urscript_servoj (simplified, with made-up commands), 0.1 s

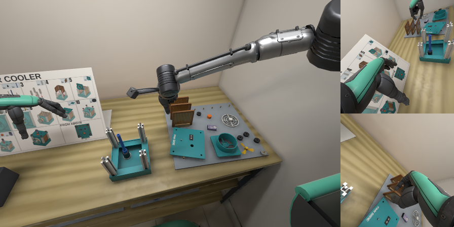R joints 117 33 -123 110 61 -67 87, 510 -108 171, -1 -15 -99, 100 -6 0, 8, tips 15 30 124, 16 62 125, 6 44 75, -10 40 67, -21 39 60. L joints 49 63 -35 87 100 -77 -35, 501 322 192, -13 -11 -98, -64 77 0, 96, tips 15 12 123, 21 -106 124, 4 -106 125, -13 -107 122, -28 -104 102. Torso joints 310. Base. Head -14 41. Camera 109 -19 549, 69 -18 -70, -23 -97 1
right: servoj([2.0363, 0.5684, -2.1514, 1.9264, 1.0592, -1.1705, 1.5258])
right: rq_move(235)
right: set_thumb([0.015, 0.030, 0.124])
right: set_index([0.016, 0.062, 0.125])
right: set_middle([0.006, 0.044, 0.075])
right: set_ring([-0.010, 0.040, 0.067])
right: set_little([-0.021, 0.039, 0.060])
left: servoj([0.8495, 1.1020, -0.6092, 1.5121, 1.7389, -1.3465, -0.6062])
left: rq_move(0)
left: set_thumb([0.015, 0.012, 0.123])
left: set_index([0.021, -0.106, 0.124])
left: set_middle([0.004, -0.106, 0.125])
left: set_ring([-0.013, -0.107, 0.122])
left: set_little([-0.028, -0.104, 0.102])
set_torso([0.310])
set_base([0.000, 0.000, 0.0000])
set_head([-0.2365, 0.7192])

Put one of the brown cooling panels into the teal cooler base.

right: servoj([1.9957, 0.6269, -2.1646, 1.7767, 1.0725, -1.0281, 1.3910])
right: rq_move(232)
right: set_index([0.016, 0.064, 0.125])
right: set_middle([0.006, 0.044, 0.074])
right: set_ring([-0.010, 0.040, 0.066])
right: set_little([-0.021, 0.039, 0.059])
left: servoj([0.8493, 1.1009, -0.6097, 1.5099, 1.7384, -1.3461, -0.6079])
set_base([0.000, 0.000, -0.0002])
set_head([-0.2348, 0.7188])
